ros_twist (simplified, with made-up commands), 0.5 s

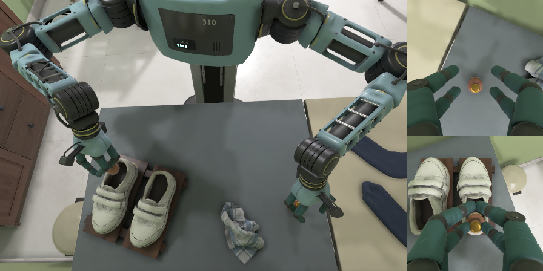R 505 -204 189, 42 -4 -91, -12 -99 -1, 0, tips 19 -6 130, 19 7 130, -19 16 131, -19 -14 131. L 500 371 109, 35 24 -91, 57 -82 1, 46, tips 18 31 131, 19 -31 131, -19 -31 131, -19 31 132. Base. Camera 610 142 795, -37 -13 -92, -19 98 -6

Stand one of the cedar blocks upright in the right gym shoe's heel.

right_twist: {linear: {x: 0.001, y: 0.002, z: -0.098}, angular: {x: -0.02, y: -0.01, z: 0.00}}
right_gripper: {position: 0.000}
right_thumb: {thumb_x: 0.000, thumb_y: -0.002, thumb_z: 0.000}
right_index: {index_x: 0.000, index_y: 0.000, index_z: 0.000}
right_middle: {middle_x: 0.000, middle_y: 0.000, middle_z: 0.000}
right_ring: {ring_x: 0.000, ring_y: 0.000, ring_z: 0.000}
left_twist: {linear: {x: 0.000, y: 0.000, z: 0.000}, angular: {x: 0.00, y: 0.00, z: 0.00}}
left_gripper: {position: 0.046}
left_thumb: {thumb_x: 0.000, thumb_y: 0.000, thumb_z: 0.000}
left_index: {index_x: 0.000, index_y: 0.000, index_z: 0.000}
left_middle: {middle_x: 0.000, middle_y: 0.000, middle_z: 0.000}
left_ring: {ring_x: 0.000, ring_y: 0.000, ring_z: 0.000}
cmd_vel: {linear: {x: 0.000, y: 0.000}, angular: {z: 0.000}}
